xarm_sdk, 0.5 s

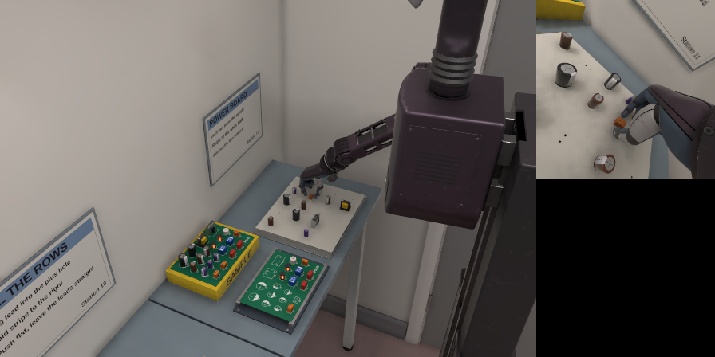R 379 -418 831, 0 0 -100, 99 -14 0, 11, tips 13 23 104, 13 56 105, 5 37 62, -9 34 56, -18 33 50. Base. Camera 63 790 1792, 29 -76 -59, -94 -33 -3
arm.set_servo_cartesian([378.7, -418.2, 830.7, 180.0, 0.1, 82.2])
arm.set_gripper_position(116)
arm.move_thumb(12.6, 22.6, 104.3)
arm.move_index(13.2, 55.8, 105.3)
arm.move_middle(5.1, 36.5, 62.4)
arm.move_ring(-8.6, 33.6, 55.7)
arm.move_little(-18.3, 33.0, 49.7)
base.move(0.0, 0.0, 0.0)

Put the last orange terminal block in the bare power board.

arm.set_servo_cartesian([378.5, -418.3, 829.9, 180.0, 0.1, 82.2])
arm.set_gripper_position(51)
arm.move_thumb(12.6, 26.6, 104.3)
arm.move_index(13.2, 51.8, 105.3)
arm.move_middle(5.1, 36.7, 62.1)
arm.move_ring(-8.7, 33.5, 55.7)
arm.move_little(-17.9, 33.1, 49.0)
